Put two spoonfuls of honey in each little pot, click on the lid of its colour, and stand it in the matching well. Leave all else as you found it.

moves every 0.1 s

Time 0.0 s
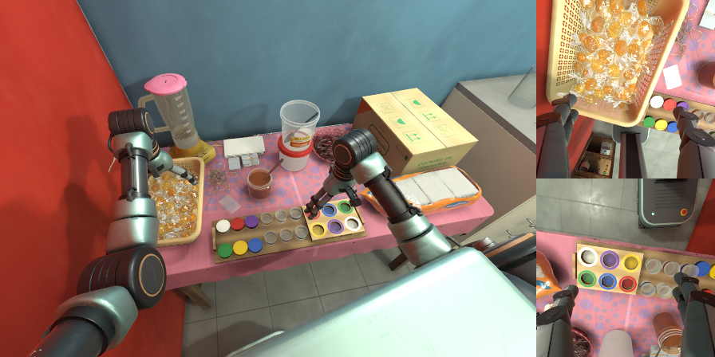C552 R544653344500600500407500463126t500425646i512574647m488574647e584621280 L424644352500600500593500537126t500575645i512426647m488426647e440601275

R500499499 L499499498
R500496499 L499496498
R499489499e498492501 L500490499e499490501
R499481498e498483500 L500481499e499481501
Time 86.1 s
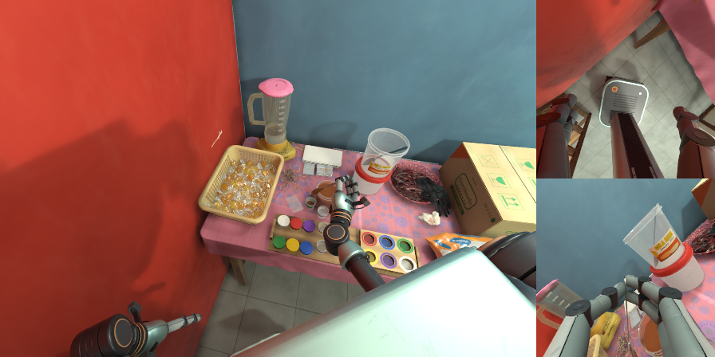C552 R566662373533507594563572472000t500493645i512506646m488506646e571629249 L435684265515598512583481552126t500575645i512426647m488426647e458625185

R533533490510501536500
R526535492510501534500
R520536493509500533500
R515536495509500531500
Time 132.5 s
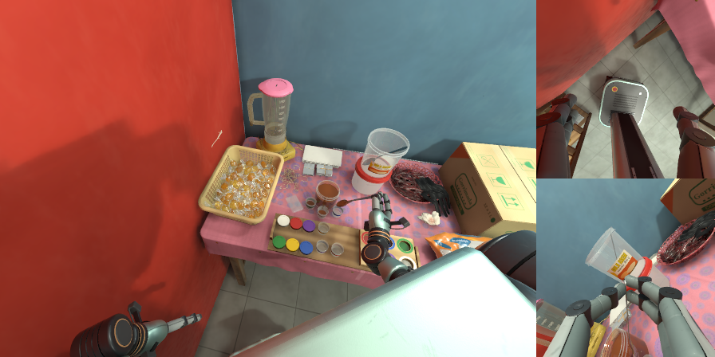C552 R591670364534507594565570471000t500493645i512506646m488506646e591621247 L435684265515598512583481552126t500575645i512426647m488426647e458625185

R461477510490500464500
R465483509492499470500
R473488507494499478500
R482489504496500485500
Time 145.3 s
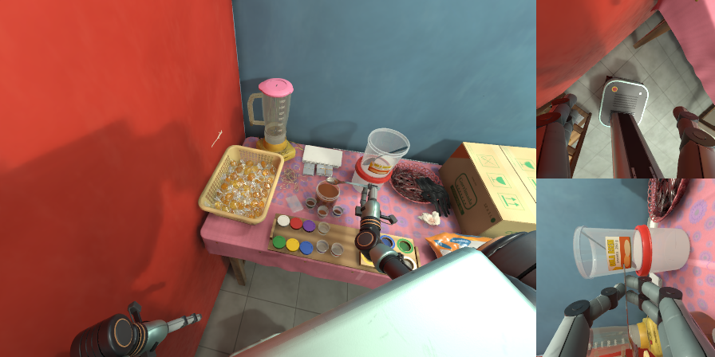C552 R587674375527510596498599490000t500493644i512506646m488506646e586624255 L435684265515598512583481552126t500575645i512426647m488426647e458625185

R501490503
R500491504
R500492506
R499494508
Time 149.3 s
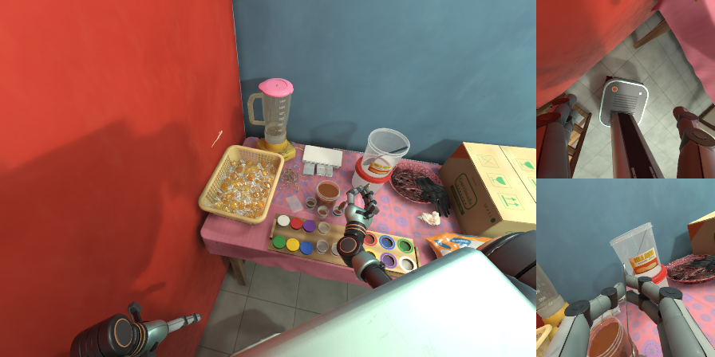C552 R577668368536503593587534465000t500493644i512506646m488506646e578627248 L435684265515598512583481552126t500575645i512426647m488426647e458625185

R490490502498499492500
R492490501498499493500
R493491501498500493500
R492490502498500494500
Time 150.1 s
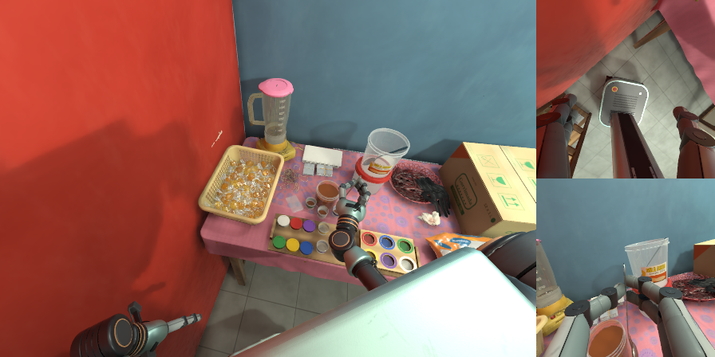C552 R570661370537502593592514464000t500493644i512506646m488506646e574628247 L435684265515598512583481552126t500575645i512426647m488426647e458625185

R493492502499500494500
hold
hold
hold
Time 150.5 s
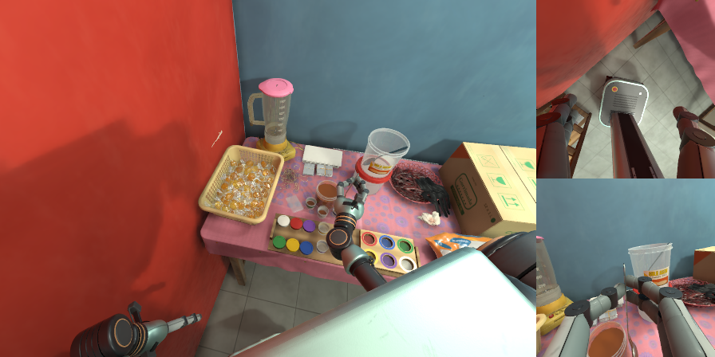C552 R568659370537501593593510463000t500493644i512506646m488506646e573629247 L435684265515598512583481552126t500575645i512426647m488426647e458625185

hold
hold
hold
hold
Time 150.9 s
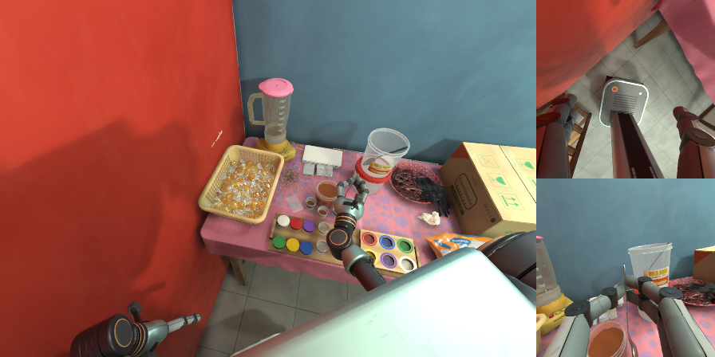C552 R569659370537501593593510464000t500493644i512506646m488506646e573629247 L435684265515598512583481552126t500575645i512426647m488426647e458625185

R504496498501500504500
R510493496502500509500
R519496493504500516500
R528501491506500522500
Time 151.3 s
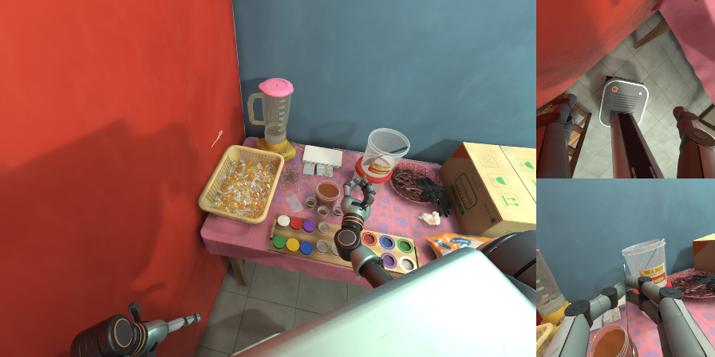C552 R574658369536503593589527464000t500493644i512506646m488506646e578627246 L435684265515598512583481552126t500575645i512426647m488426647e458625185

R534508490508500528500
R537515489510500533500
R537521489510500535500
R534524490510500535500
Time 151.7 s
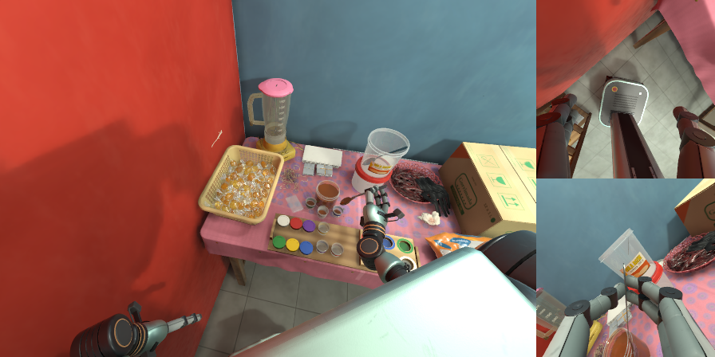C552 R589665365533507594567569471000t500493644i512506646m488506646e591620245 L435684265515598512583481552126t500575645i512426647m488426647e458625185

R528527491510501534500
R524530492509501534500
R518531494509500533500
R513531495509500531500
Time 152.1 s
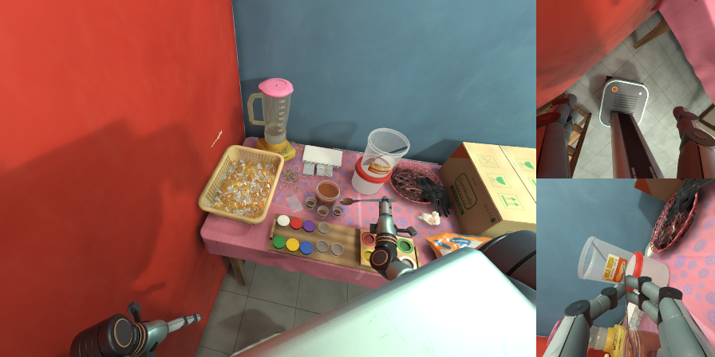C552 R599679362529509595527595483000t500493644i512506646m488506646e593620247 L435684265515598512583481552126t500575645i512426647m488426647e458625185

R508529496508501529500
R505526498507500525500
R502520499505500520500
R499514501504500515500
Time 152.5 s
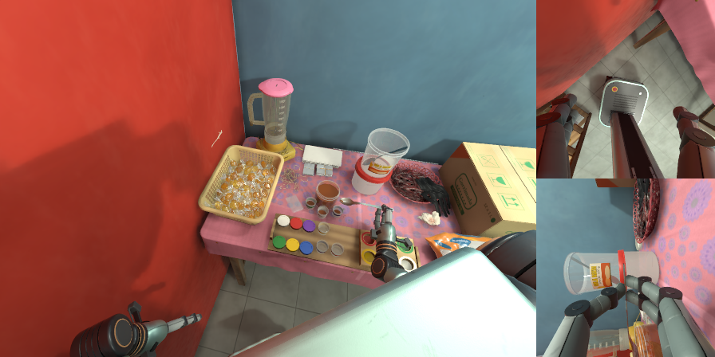C552 R601689361527510596494599491000t500493644i512506646m488506646e587623252 L435684265515598512583481552126t500575645i512426647m488426647e458625185

R486506518502500509500
R469500539500500502500
R465489544497501490500
R472480534494501480500
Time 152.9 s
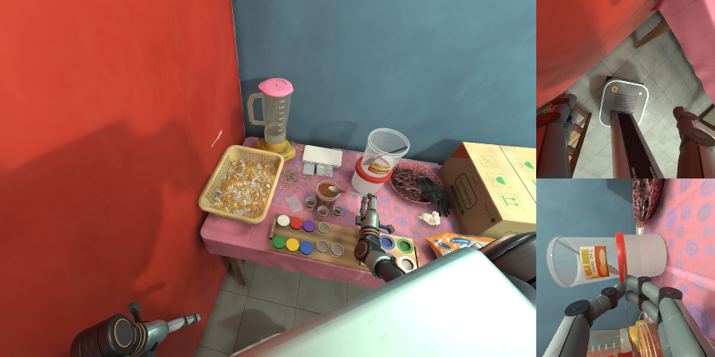C552 R590687375528510596499600490000t500493644i512506646m488506646e579627261 L435684265515598512583481552126t500575645i512426647m488426647e458625185

R484482518495500483500
R494490505498499492500
hold
hold
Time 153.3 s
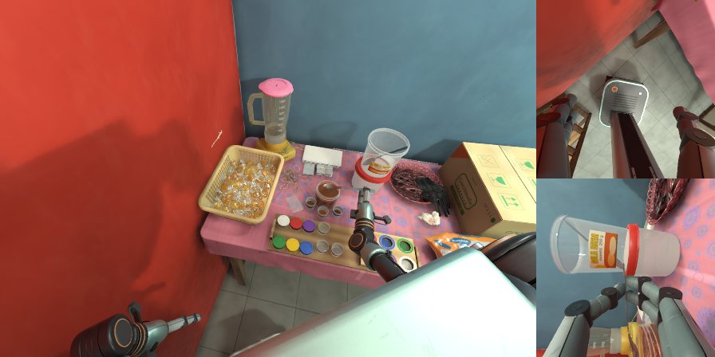C552 R587684378528510595511599487000t500493644i512506646m488506646e578627262 L435684265515598512583481552126t500575645i512426647m488426647e458625185

R500499500
hold
hold
hold
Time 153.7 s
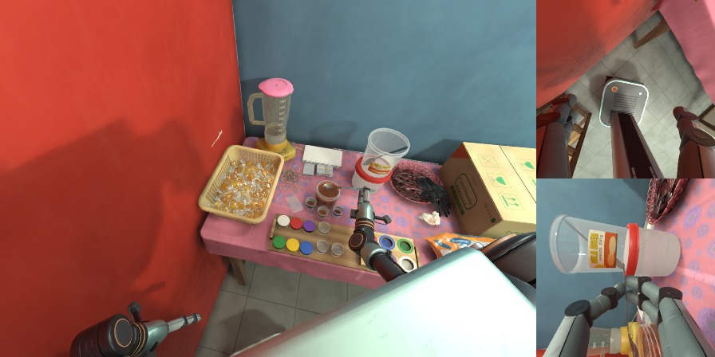C552 R587684378528510595511599487000t500493644i512506646m488506646e578627262 L435684265515598512583481552126t500575645i512426647m488426647e458625185

hold
R493491501496500486500
R485485503492500471500
R480490505490501466500
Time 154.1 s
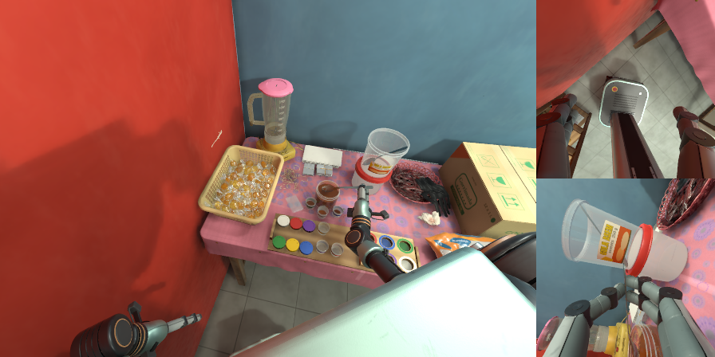C552 R583681379531509595536591480000t500493644i512506646m488506646e577627261 L435684265515598512583481552126t500575645i512426647m488426647e458625185

R478501505491501467500
R479506505493500472500
R481505504494499478500
R488503503496500488500
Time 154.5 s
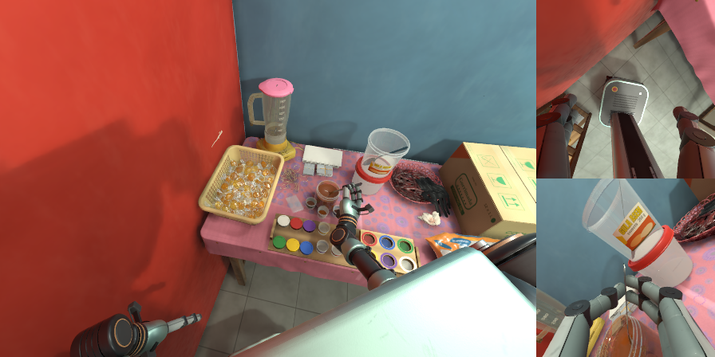C552 R576683382534507594565570471000t500493644i512506646m488506646e569630265 L435684265515598512583481552126t500575645i512426647m488426647e458625185

R495502501499500497500
R504501498503500509500
R513501495506500519500
R521505493508500529500
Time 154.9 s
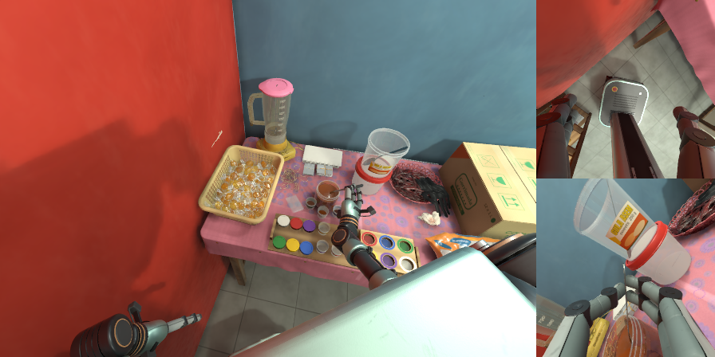C552 R579684381533508594552582475000t500493644i512506646m488506646e569630265 L435684265515598512583481552126t500575645i512426647m488426647e458625185

R523509492510500536500
R520509492510500536500
R514507494509500532500
R507505493507500525500
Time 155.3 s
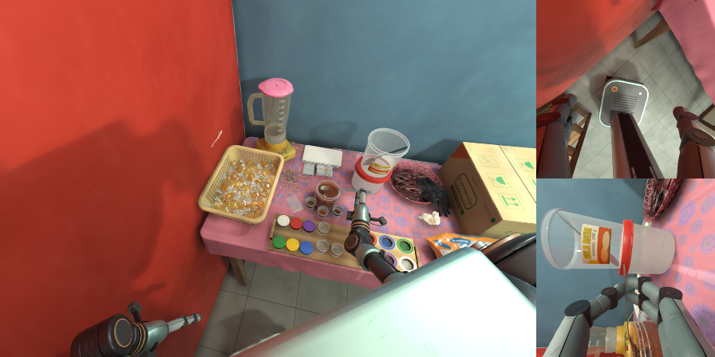C552 R585688379528510595508599487000t500493644i512506646m488506646e574628265 L435684265515598512583481552126t500575645i512426647m488426647e458625185

R504504490505500517500
R502500490503500510500
R501494493
R501490495
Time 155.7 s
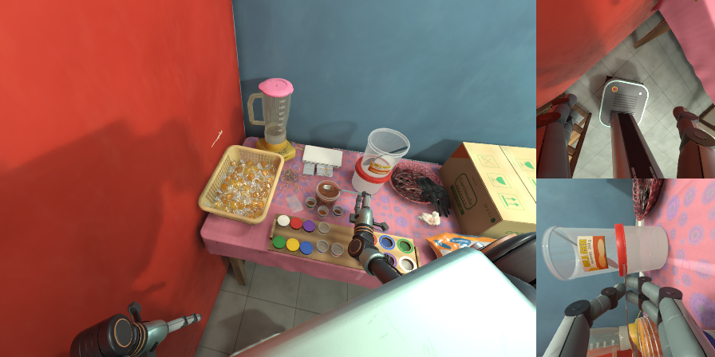C552 R587688375527510596495599491000t500493644i512506646m488506646e577628262 L435684265515598512583481552126t500575645i512426647m488426647e458625185

R501489495t500522487i500480489m500479488
R501489496
R500489497
R500488498
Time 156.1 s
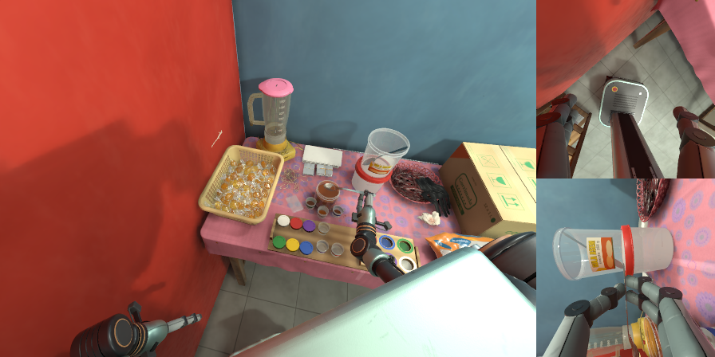C552 R587684374527510596496599491000t500493644i512506646m488506646e580627258 L435684265515598512583481552126t500575645i512426647m488426647e458625185

R501489498
R500489499
R500489499
R500489499
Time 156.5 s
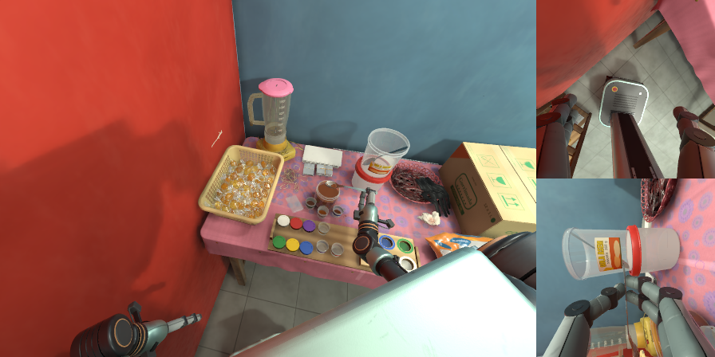C552 R587679374527510596496599491000t500493644i512506646m488506646e583625256 L435684265515598512583481552126t500575645i512426647m488426647e458625185

R500489500
R500489500
R501489501
R501489502
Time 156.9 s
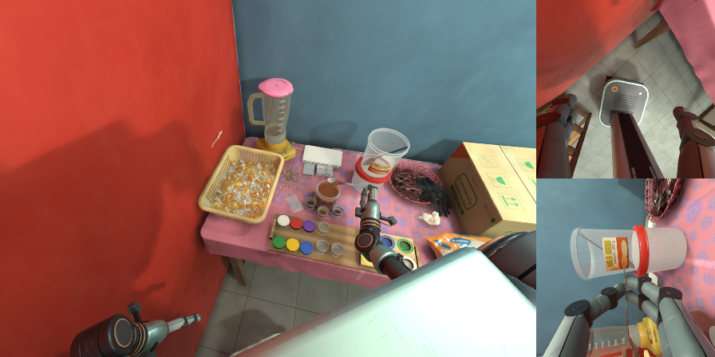C552 R588675375527510596496599491000t500493644i512506646m488506646e586624255 L435684265515598512583481552126t500575645i512426647m488426647e458625185

R500489503
R500489503
R500490504
R500492505
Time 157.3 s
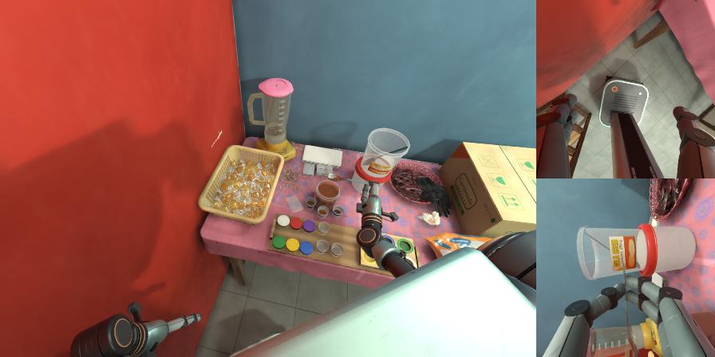C552 R588671376527510596496599491000t500493644i512506646m488506646e588623255 L435684265515598512583481552126t500575645i512426647m488426647e458625185

R499493507
R499497508
R499500509
R499504508
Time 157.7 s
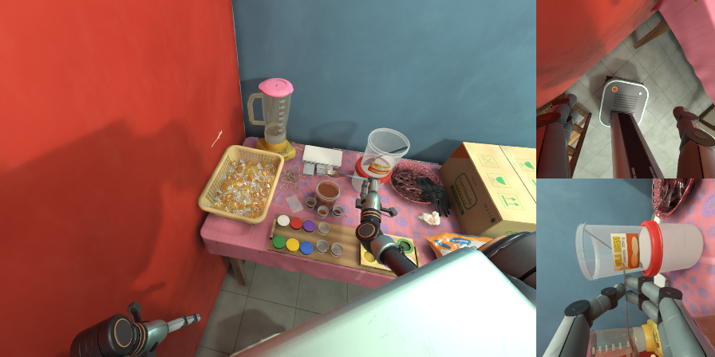C552 R588671380527510596496599491000t500493644i512506646m488506646e587623258 L435684265515598512583481552126t500575645i512426647m488426647e458625185

R499506506
R499507504
R499508503
R499508502
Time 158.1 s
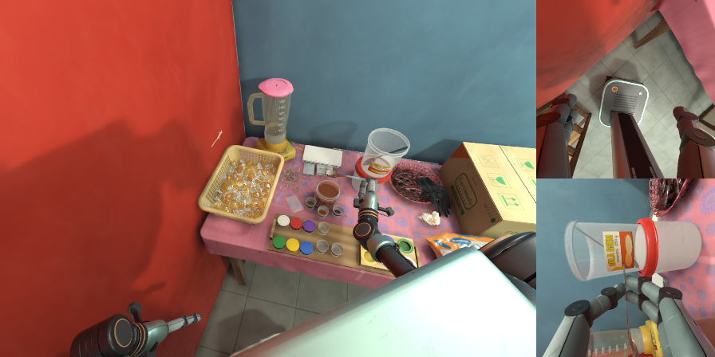C552 R587675382527510596496599491000t500493644i512506646m488506646e584625261 L435684265515598512583481552126t500575645i512426647m488426647e458625185

R499508502
R500509501
R500509501
R500509500
